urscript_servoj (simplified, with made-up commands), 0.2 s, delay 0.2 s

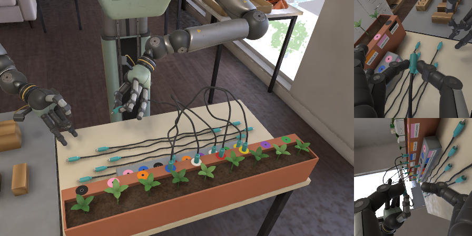R joints 57 89 -117 117 36 17 -117, 468 -307 150, 75 62 -20, -18 -10 -98, 24, tips 0 -22 129, 23 103 129, 0 20 131, -23 102 129. L joints 66 25 -96 119 -13 -49 149, 479 -160 172, 53 -67 -52, -85 -41 -35, 7, tips 0 13 144, 23 -79 145, 0 -11 145, -23 -77 145. Torso joints 747. Base. Camera 1162 -278 711, -70 32 -64, 36 93 7
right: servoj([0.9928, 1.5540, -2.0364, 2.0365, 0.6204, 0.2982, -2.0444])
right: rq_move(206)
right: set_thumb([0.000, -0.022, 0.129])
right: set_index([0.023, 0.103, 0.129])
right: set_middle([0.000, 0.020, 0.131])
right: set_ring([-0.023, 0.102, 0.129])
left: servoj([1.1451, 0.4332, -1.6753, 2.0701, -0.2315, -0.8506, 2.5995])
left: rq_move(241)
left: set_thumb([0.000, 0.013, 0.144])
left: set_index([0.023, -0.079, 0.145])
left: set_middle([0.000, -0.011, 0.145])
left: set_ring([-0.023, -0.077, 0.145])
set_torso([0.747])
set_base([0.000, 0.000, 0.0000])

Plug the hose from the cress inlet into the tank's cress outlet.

right: servoj([1.0921, 1.6886, -1.8785, 2.2197, 0.0993, -0.0492, -1.8700])
right: set_index([0.023, 0.103, 0.128])
right: set_middle([0.000, 0.021, 0.131])
left: servoj([1.3097, 0.4022, -1.6628, 2.0241, -0.5395, -0.6822, 2.5239])
left: rq_move(255)
left: set_thumb([0.000, -0.013, 0.129])
left: set_middle([0.000, 0.029, 0.118])
set_base([0.000, 0.000, -0.0004])
